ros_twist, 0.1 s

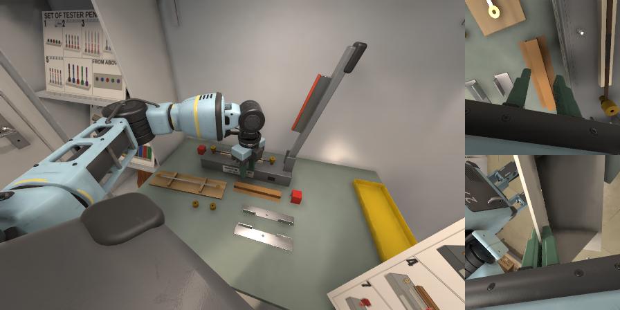R 352 -311 281, -41 28 -87, 72 -49 -50, 3. L 525 248 88, 1 -1 -100, 99 -15 2, 34. Base. Head 37 39. Camera 173 51 484, 62 46 -63, 60 -80 0

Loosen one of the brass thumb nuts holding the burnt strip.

right_twist: {linear: {x: 0.000, y: 0.000, z: 0.000}, angular: {x: 0.00, y: 0.00, z: 0.00}}
right_gripper: {position: 0.000}
left_twist: {linear: {x: 0.007, y: 0.229, z: 0.071}, angular: {x: 0.02, y: -0.06, z: -1.47}}
left_gripper: {position: 0.034}
cmd_vel: {linear: {x: 0.000, y: 0.000}, angular: {z: 0.00}}
head: {pan: 0.00, tilt: 0.00}
